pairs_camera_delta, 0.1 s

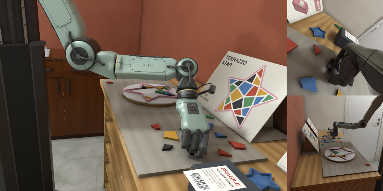R 155 177 716, -7 94 34, 10 34 -93, 18, tips 22 30 129, 23 81 130, 8 52 86, -13 48 76. Base. Camera 409, 7 -94 -34

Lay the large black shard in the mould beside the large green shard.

position x=+0 y=-7 z=-3 grip=-16 thumb thumb_x=+0 thumb_y=+3 thumb_z=-1 index index_x=+1 index_y=-4 index_z=-1 middle middle_x=+0 middle_y=+0 middle_z=-4 ring ring_x=+0 ring_y=+0 ring_z=-3 | base forward=+0 left=+0 turn_left=+0.0
